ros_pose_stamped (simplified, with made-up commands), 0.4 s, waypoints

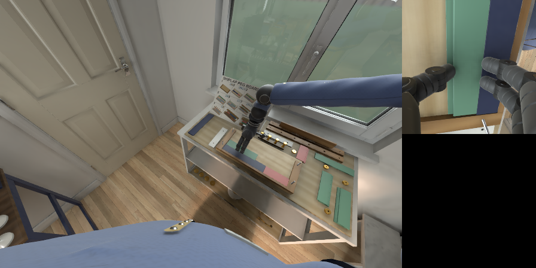R 661 -128 804, -18 8 -98, -90 40 20, 36, tips 0 -31 177, 15 27 178, -15 27 178. Base. Camera 132 13 1506, 63 15 -76, 23 -97 0
pose: {position: {x: 0.6614, y: -0.1285, z: 0.8037}, orientation: {x: 0.541, y: -0.835, z: -0.083, w: 0.052}}
gripper: {position: 0.0362}
thumb: {thumb_x: 0.0000, thumb_y: -0.0313, thumb_z: 0.1769}
index: {index_x: 0.0152, index_y: 0.0274, index_z: 0.1779}
middle: {middle_x: -0.0152, middle_y: 0.0274, middle_z: 0.1779}
base: {forward: 0.0000, left: 0.0000, turn_left: 0.000}

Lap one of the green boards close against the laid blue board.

pose: {position: {x: 0.6591, y: -0.1274, z: 0.8034}, orientation: {x: 0.541, y: -0.835, z: -0.085, w: 0.053}}
gripper: {position: 0.0227}
thumb: {thumb_x: 0.0000, thumb_y: -0.0254, thumb_z: 0.1764}
index: {index_x: 0.0152, index_y: 0.0278, index_z: 0.1778}
middle: {middle_x: -0.0152, middle_y: 0.0279, middle_z: 0.1778}
